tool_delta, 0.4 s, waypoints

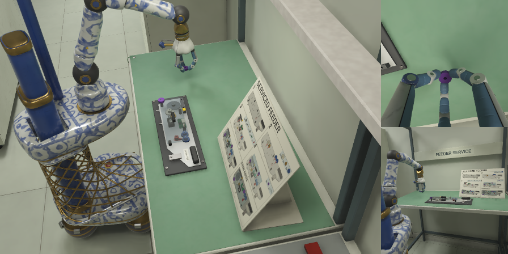R -90 1019 1517, 1 100 1, 58 -1 81, 20, tips 0 -17 146, 17 9 146, -15 9 145. Base. Camera 1093, -4 67 74, 100 7 0

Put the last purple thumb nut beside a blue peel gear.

R419382490501500458485t500513494i483489490m517492491 B500500500
